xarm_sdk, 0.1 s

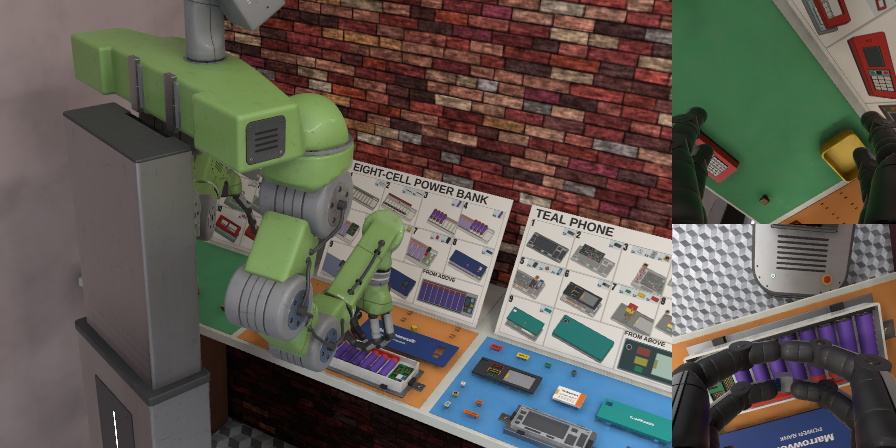R 322 -77 63, -16 1 -99, -9 100 2, 0, tips 19 -8 130, 18 5 130, -18 13 131, -18 -13 131. L 338 456 111, 0 0 -100, 92 -39 0, 126, tips 18 74 147, 18 -74 147, -18 -74 147, -18 74 147. Base. Camera -628 -1095 1029, 58 68 -45, 77 -64 4
right.set_servo_cartesian([322.5, -77.5, 62.9, 178.6, -9.0, -174.7])
right.set_gripper_position(0)
right.move_thumb(18.5, -8.1, 130.1)
right.move_index(18.4, 4.7, 130.1)
right.move_middle(-18.4, 12.6, 130.9)
right.move_ring(-18.4, -12.9, 130.9)
left.set_servo_cartesian([337.8, 455.8, 110.8, -179.9, 0.3, 67.2])
left.set_gripper_position(850)
left.move_thumb(18.4, 74.0, 146.6)
left.move_index(18.4, -74.1, 146.5)
left.move_middle(-18.4, -74.1, 146.5)
left.move_ring(-18.4, 74.1, 146.5)
base.move(0.0, 0.0, 0.0)

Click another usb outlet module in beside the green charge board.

right.set_servo_cartesian([349.2, -121.7, 54.8, 179.2, -9.2, -166.9])
right.move_thumb(18.5, -6.7, 129.3)
right.move_index(18.4, 2.2, 128.7)
right.move_middle(-18.4, 8.9, 129.2)
right.move_ring(-18.4, -9.3, 129.3)
left.set_servo_cartesian([337.7, 455.6, 110.9, -179.9, 0.3, 67.2])
base.move(0.1, 0.0, 0.0)
